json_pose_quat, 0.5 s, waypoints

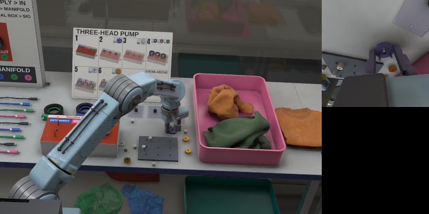R 552 -402 14, 0 0 -100, 50 -86 0, 38. Camera -809 -322 1177, 79 -3 -61, 1 -100 5
{"arm": {"position": [0.552, -0.402, 0.014], "rotation": [0.001, 0.965, 0.261, 0.000], "gripper": 0.038}}

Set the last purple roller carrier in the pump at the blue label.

{"arm": {"position": [0.537, -0.336, 0.088], "rotation": [0.001, 0.976, 0.219, 0.000], "gripper": 0.000}}
